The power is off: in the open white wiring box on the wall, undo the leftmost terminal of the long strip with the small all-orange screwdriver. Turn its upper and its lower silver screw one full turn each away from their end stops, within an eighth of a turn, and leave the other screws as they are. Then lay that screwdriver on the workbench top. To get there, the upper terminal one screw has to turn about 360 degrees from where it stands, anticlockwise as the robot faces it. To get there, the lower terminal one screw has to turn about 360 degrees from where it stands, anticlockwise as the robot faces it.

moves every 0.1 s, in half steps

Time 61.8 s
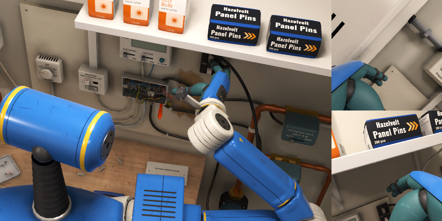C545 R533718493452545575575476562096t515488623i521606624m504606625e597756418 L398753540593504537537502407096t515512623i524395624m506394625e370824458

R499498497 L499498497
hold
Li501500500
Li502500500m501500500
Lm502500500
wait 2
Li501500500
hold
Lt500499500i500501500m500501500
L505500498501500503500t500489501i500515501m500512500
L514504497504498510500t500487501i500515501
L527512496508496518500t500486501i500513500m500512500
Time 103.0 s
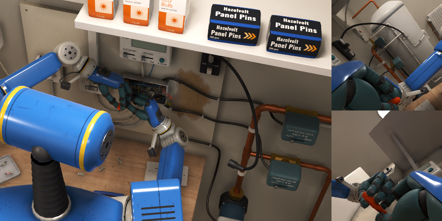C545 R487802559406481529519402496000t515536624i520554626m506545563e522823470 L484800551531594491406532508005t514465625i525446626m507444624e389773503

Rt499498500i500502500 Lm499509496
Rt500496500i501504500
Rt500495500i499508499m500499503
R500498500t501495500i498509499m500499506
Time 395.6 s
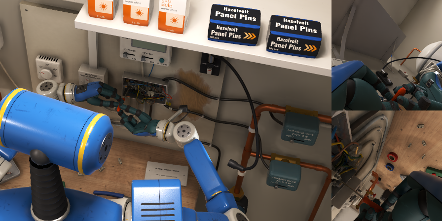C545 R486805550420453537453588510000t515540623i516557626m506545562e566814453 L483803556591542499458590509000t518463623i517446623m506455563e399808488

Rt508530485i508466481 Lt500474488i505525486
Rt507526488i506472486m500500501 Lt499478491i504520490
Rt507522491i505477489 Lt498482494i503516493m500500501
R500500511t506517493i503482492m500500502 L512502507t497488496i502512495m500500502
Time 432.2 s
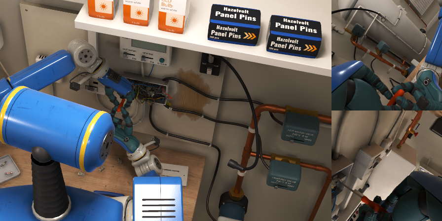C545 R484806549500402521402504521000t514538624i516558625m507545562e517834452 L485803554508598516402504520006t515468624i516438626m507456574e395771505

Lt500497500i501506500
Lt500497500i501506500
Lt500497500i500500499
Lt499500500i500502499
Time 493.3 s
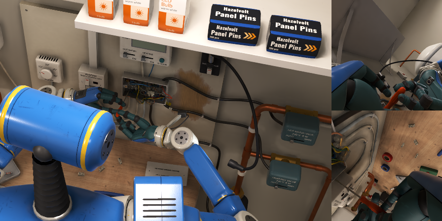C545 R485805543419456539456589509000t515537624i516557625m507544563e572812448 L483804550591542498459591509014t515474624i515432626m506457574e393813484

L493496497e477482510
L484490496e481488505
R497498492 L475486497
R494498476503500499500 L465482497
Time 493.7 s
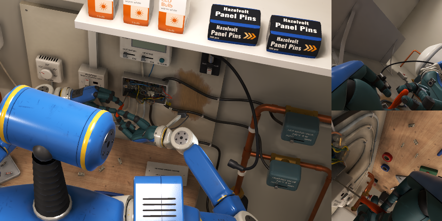C545 R484805543419456539456589509000t515537624i516557625m507544563e572812447 L480803550591542499459591509014t515474624i515432626m506457574e389810485

R493500458504498495500 L460480497
R493502448510496487500 L462480498
R497508449513494477500 L471482497
R501512466518494471500 L482488497502496501500
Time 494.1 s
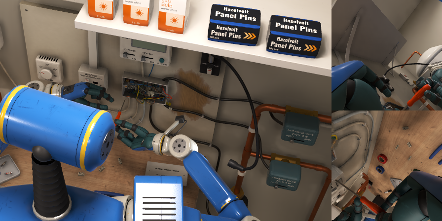C545 R483807534414462534465593514000t515537624i516557625m507544563e576809443 L474800550591542499459591509014t515474624i515432626m506457574e384810484

R507514483521492465500 L492492499504490501500
R509514493521492463500 L495494502505484504500
R510514496521492463500 L495490502505480504500
R509514495521492465500 L494488500507476505500
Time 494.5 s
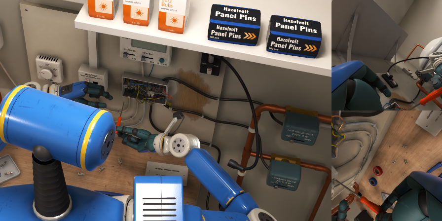C545 R485811532405480525487596526000t515537624i516557625m507544563e580803444 L473799551589544510455589507014t515474624i515432626m506457574e381811481

R507512494522492466500 L492488499507474505500e470508479
R507514492521492465500 L494488500507474505500e469504481
R509514493521492463500 L493488501507474505500
R509514495521492463500 L496490500507474505500
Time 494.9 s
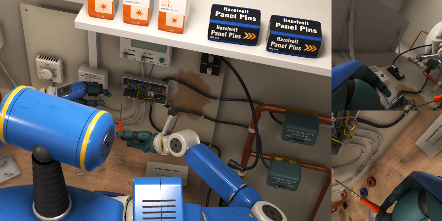C545 R487815531402501518508592540000t515537624i516557625m507544563e583797446 L472797552584546527451587502014t515474624i515432626m506457574e374812477

R507514494522492466500 L495490502507474505500
R507514494521492465500 L495490502507474505500
R507512492521494465500 L495488502509474506500
R507512492521494465500 L496490500509474506500
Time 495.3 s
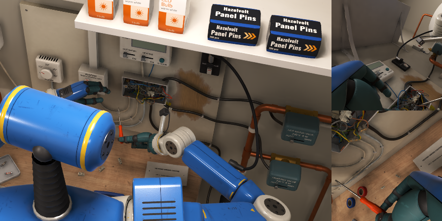C545 R489819530404521515526581553000t515537624i516557625m507544563e585793448 L471796554576548544448585498014t515474624i515432626m506457574e369812474

R506514491522492466500 L496488500507474505500
R505514493521492463500 L497488501506474507500
R505514493521492463500 L499488502506474507500
R505514493521492465500 L499486502509474506500e443378544
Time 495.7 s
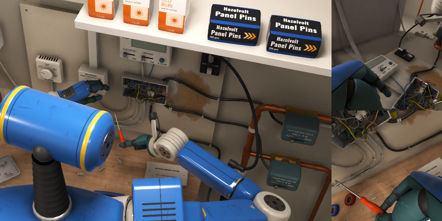C545 R490824529410542515541564565000t515537624i516557625m507544563e585791449 L470794555565548559445583492014t515474624i515432626m506457574e360802477

R506516491521492465500 L496488500509474504500e458368546
R506514491522492466500 L492488503507474505500
R506514490522492466500 L492490503507474505500
R506514491521492465500t504518494m500501500e496502511 L494490504506472507500
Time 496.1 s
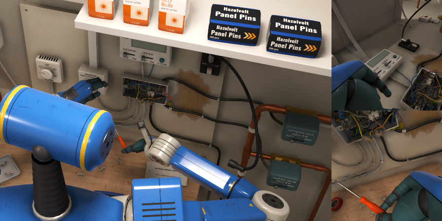C545 R492828528422560517550543575000t515537624i516557625m507544563e584791450 L469792556552547571445582487014t515474624i515432626m506457574e355780484

R504514491521494465500e493504512 L497492503506472507500
R504516491521494465500e491508511 L499490504506474507500
R504516491522492466500e488512508 L499490504507474505500
R504516491523492464500e490514509 L499488504509474506500
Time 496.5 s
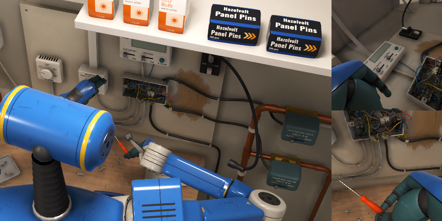C545 R494832527437574523553520582000t516537624i516557625m507545563e583792452 L468791558536545582445581480014t515474624i515432626m506457574e357774488

R504516491521492463500 L497490501508474507500
R504518491521492465500 L499490502506474507500
R504518491521492465500 L497490503506472507500e528512516
R503518488521494465500 L499490504507474505500
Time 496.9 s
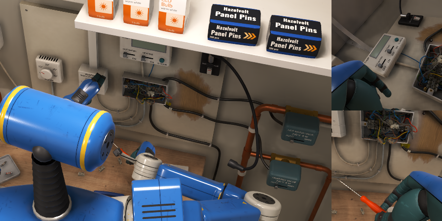C545 R495836526452582531551498586000t516537624i516557625m507545563e581795453 L467789559521543588445580474014t515474624i515432626m506457574e362774492

R503518488521494465500 L499490504507474505500
R503518488521492465500 L499490504509474506500
R506518491521492465500 L499490504509474506500
R504520491522492466500 L498492506507472505500
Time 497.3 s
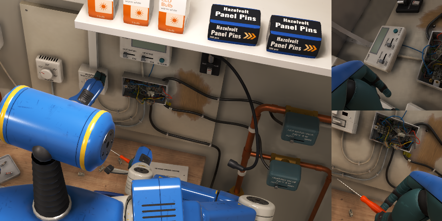C545 R497840525473587542542472586000t516537624i516557625m507545563e578799453 L466788561502538592448579468014t515474624i515432626m506457574e368777495

R504522491521492465500t502517493e487516506 L498490506507472505500
R504528491519492464500e487516506 L498490506506474507500
R506540496511492468500e486514507 L499490504506474507500
R505564504493492480500e488510508 L498490506507474505500
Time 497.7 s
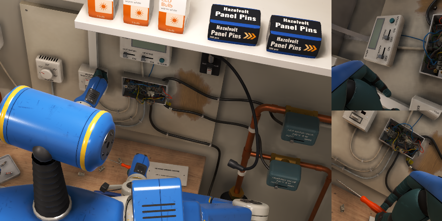C545 R499847524490586549529455585000t516537624i516557625m507545563e576803454 L465786562483534592451578462014t515474624i515432626m506457574e376779498

R507580516475494492500e488504514 L498490506509474506500
R505580519465498501500e489500517 L498490506509476506500
R504570517465500505500e490496520 L498492506507478505500
R503556514471500508500 L499492504505482504500
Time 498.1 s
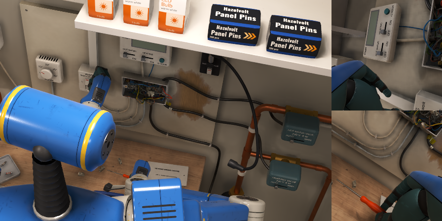C545 R500863527489595529528475593000t516537624i516557625m507545563e573803457 L464785564468529590455579458014t515474624i515432626m506457574e384781500

R502544512475500507500 L497494501503484503500e528522500
R500530506483500504500 L497494501503488503500
R499518504488500502500 L496496499502492501500e512520496
L496494499e505512498
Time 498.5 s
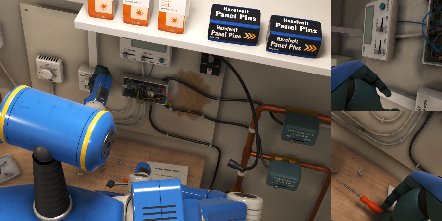C545 R500870528486597519528486595000t516537624i516557625m507545563e572803459 L464784564461527588456579456014t515474624i515432626m506457574e388784500

hold
hold
hold
hold
R499500497
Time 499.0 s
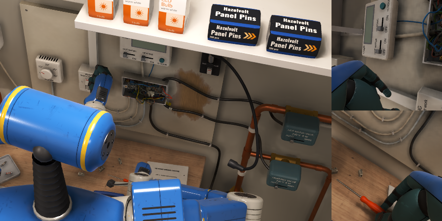C545 R500870528486597519528486595000t516537624i516557625m507545563e572803459 L464784564461527588456579456014t515474624i515432626m506457574e389785500

R499504497
R499508497
R498508499
R498508499
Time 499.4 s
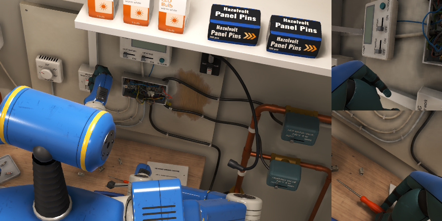C545 R500872528486597519528486595000t516537624i516557625m507545563e572804459 L464784565461527588456579456014t515474624i515432626m506457574e389785500

R499508497
R499508497
R499506497
R496506499
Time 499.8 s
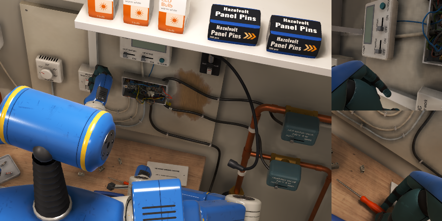C545 R500874528486597519528486595000t516537624i516557625m507545563e571805458 L464784565461527588456579456014t515474624i515432626m506457574e389785500

R497506497
R497508497
R499508497
R499508497t501517494i503482493
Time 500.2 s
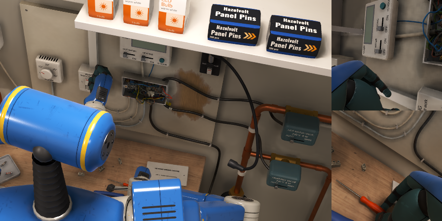C545 R500875528486597519528486595000t515537624i516557625m507545563e571806458 L464784564461527588456579456014t515474624i515432626m506457574e389785500

R499496497
R500496500
hold
R500498500
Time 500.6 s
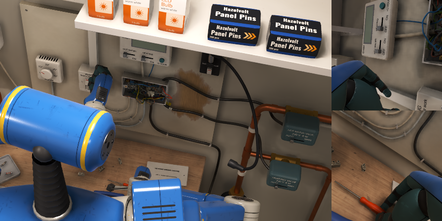C545 R500875528486597519528486595000t515537624i516557625m507545563e571806458 L464784565461527588456579456014t515474624i515432626m506457574e389785500

hold
hold
Rt501510497i502489496 L494498493
Rt500502500i500498500 L491500490
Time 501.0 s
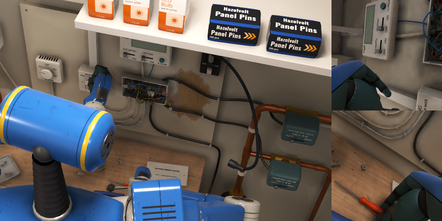C545 R500875528486597519528486595000t515537624i516557625m507545563e571806458 L464784564461527588457579456014t515474624i515432626m506457574e388785500

Rt500498500i500502500 L484502485
Rt500496500i500503500 L482504480
R499496497t500491500i499507499m500500502 L478506474
Rt500487500i499510499m500501504 L476506473
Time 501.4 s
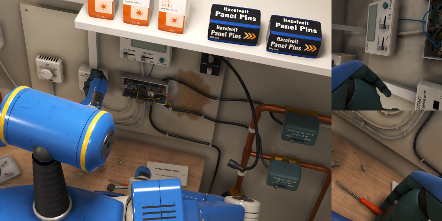C545 R500875528486597519528486595004t515534624i516561625m507545563e571806458 L461786561461527588456579456014t515474624i515432626m506457574e385786499

R498494499t500487500i499508500m499499505 L474506472
R498492499t500489500i500504500m499498507 L476506473
R498486499 L476506473e478518485
R499476497t501500500i500499500m500499504 L476504473e478528480
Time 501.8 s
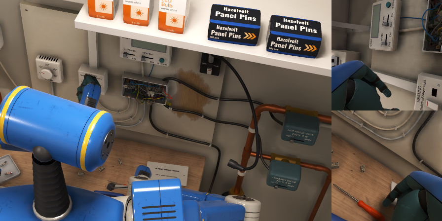C545 R500873528486597519529486595021t515520624i515569625m506543571e571805458 L456788556461527588456579456014t515474624i515432626m506457574e380788496

R500458496503500499500t500504500 L474506472e478526480
R502444490507500499500i500499500m500500502 L474506472
R508432480516500498500t500503500 L476506473
R515430469526500495500m500501502e528484474 L476506473
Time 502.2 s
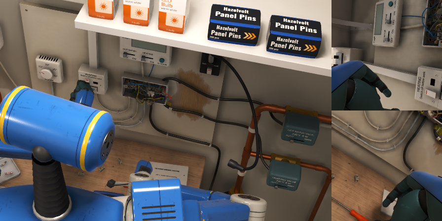C545 R501864527487596523528481594016t515524624i515569625m506543573e574802457 L452789551461527588456579456014t515474624i515432626m506457574e376791493

R519436464531500493500e528486468 L476504473
R518442462533500492500e524492467 L477506471
R517450464531500493500 L478506474
R516454465529500492500 L477506476
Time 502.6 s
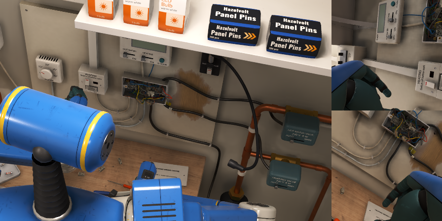C545 R505852520492589545527459587016t515525624i515568625m506544574e579800450 L447791546461527588456579457014t515474624i515432626m506457574e371792490

R514460471524500494500 L480502481
R510468476521500496500 L485502483
R507474483516500498500 L488502487
R505484487510500497500 L493502491
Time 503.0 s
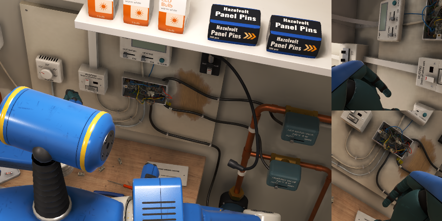C545 R508846516494583556525447581016t515525624i515568625m506544574e582800445 L444792543461527588457579456014t515474624i515432626m506457574e369793489

R503490493505500498500 L496500494
L497498497
hold
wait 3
R500498500
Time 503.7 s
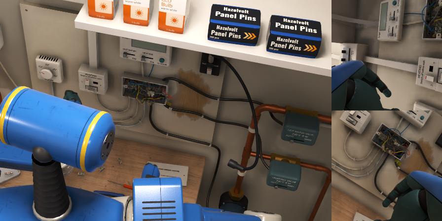C545 R508845516495582557525446580016t515525624i515568625m506544574e582800444 L444792543461527588457579456014t515474624i515432626m506457574e368793488

hold
hold
hold
hold
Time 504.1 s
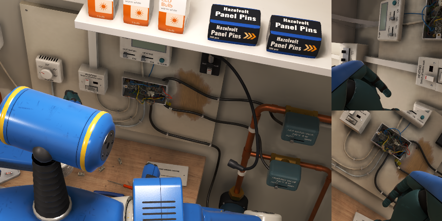C545 R508845516495582557525446580016t515525624i515568625m506544574e582800444 L444792543461527588457579456014t515474624i515432626m506457574e368793488

hold
hold
hold
hold
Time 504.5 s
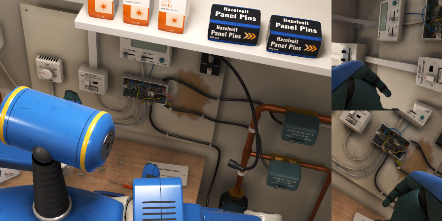C545 R508845516495582557525446580016t515525624i515568625m506544574e582800444 L444792543461527588457579456014t515474624i515432626m506457574e368793488

done
